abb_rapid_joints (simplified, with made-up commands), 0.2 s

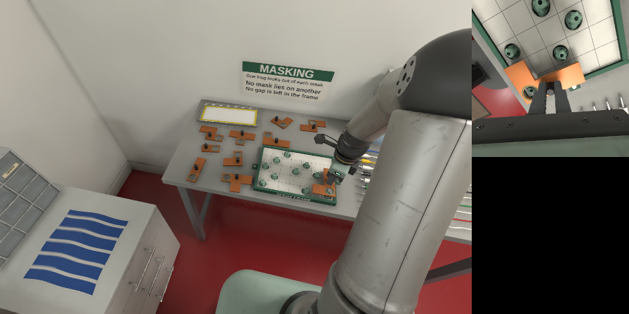R joints 1 28 -7 120 6 32 97, 473 -56 58, 0 0 -100, 94 -34 0, 12. Torso joints 499. Camera 6 166 703, 60 13 -79, 22 -98 0
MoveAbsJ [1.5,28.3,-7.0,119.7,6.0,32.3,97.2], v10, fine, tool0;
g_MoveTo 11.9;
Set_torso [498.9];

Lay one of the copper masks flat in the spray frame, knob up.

MoveAbsJ [1.7,30.1,-6.7,119.7,6.5,30.5,96.8], v80, fine, tool0;
g_MoveTo 0.1;
